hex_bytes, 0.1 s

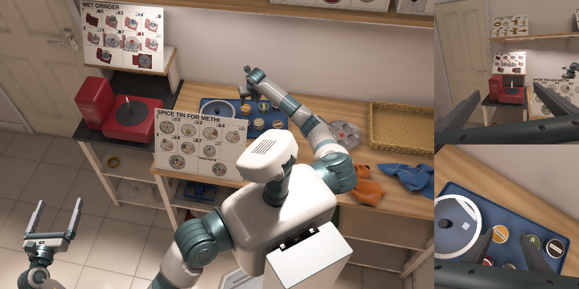R 77 1431 1308, -8 94 33, 98 1 21, 64. L -592 1122 597, 4 7 100, 99 -12 -3, 128. Base. Camera 1526, -5 81 59, 100 6 0

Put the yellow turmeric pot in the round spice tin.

8008008008008008007FA800800800800800800000800800800
